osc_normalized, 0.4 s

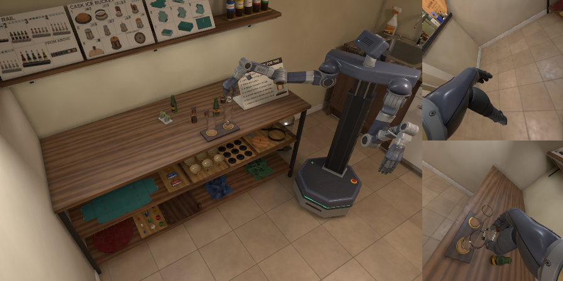R 575 -653 258, 4 -2 -100, 89 -46 4, 16, tips 15 26 124, 15 68 125, 7 45 63, -10 42 56, -22 42 51. L 380 311 63, 0 -4 -100, -100 4 -1, 96, tips 15 12 123, 21 -106 124, 4 -106 125, -13 -107 122, -28 -104 102. Base. Camera 1891 274 1328, -57 -47 -67, -62 79 -3

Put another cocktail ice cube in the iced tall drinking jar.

[0.013, -0.002, -0.274, 0.000, 0.000, 0.000, 0.99, 0.000, 0.000, 0.000, 0.000, 0.000, 0.000, 0.000, 0.000, 0.000, 0.000, 0.000, 0.000, 0.000, 0.000, 0.000, -0.002, -0.002, 0.001, 0.000, 0.000, 0.000, -1.00, 0.000, 0.000, 0.000, 0.000, 0.000, 0.000, 0.000, 0.000, 0.000, 0.000, 0.000, 0.000, 0.000, 0.000, 0.000, 0.000, 0.000, 0.000]
